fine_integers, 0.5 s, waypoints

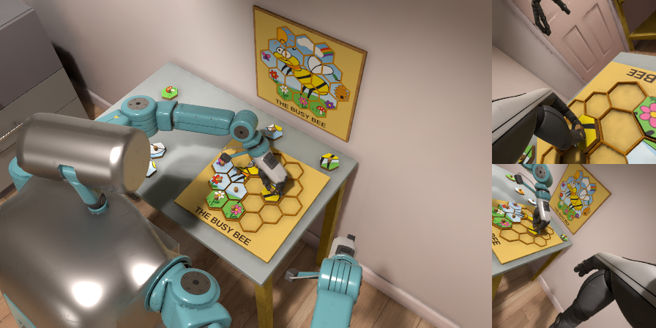R 379 -403 192, 0 0 -100, 97 26 0, 96, tips 15 -12 123, 21 106 124, 4 106 125. L 542 -114 47, 0 0 -100, 0 100 0, 1, tips 15 -34 124, 17 -55 126, 6 -45 63. Base. Camera -13 -525 1104, 44 40 -80, 62 -78 -5
37938,-40345,19210,19146,24899,53,9600,1502,-1202,12307,2122,10564,12425,404,10633,12532,54227,-11422,4725,5,31405,31,144,1530,-3376,12412,1662,-5549,12583,626,-4492,6262,0,0,0

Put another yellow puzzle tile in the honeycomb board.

37930,-40370,19217,19163,24906,40,9600,1500,-1198,12308,2123,10560,12426,403,10630,12534,54262,-11427,4134,-3,31446,46,199,1533,-3294,12425,1655,-5668,12579,625,-4490,6244,-8,-5,0
